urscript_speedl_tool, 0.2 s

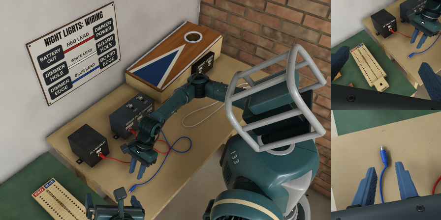R -113 1013 673, -26 91 -31, -77 -1 64, 30. L -144 764 424, -32 50 80, 92 36 14, 110. Base. Camera 1088, 0 71 70, 100 0 0

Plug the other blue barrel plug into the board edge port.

speedl(in_tool([0.009, -0.010, 0.025, 0.08, 0.02, -0.14]), a=5) # right
rq_move(185) # right
speedl(in_tool([0.000, 0.000, 0.000, 0.00, 0.00, 0.00]), a=5) # left
rq_move(0) # left
set_base([0.000, 0.000, 0.00])
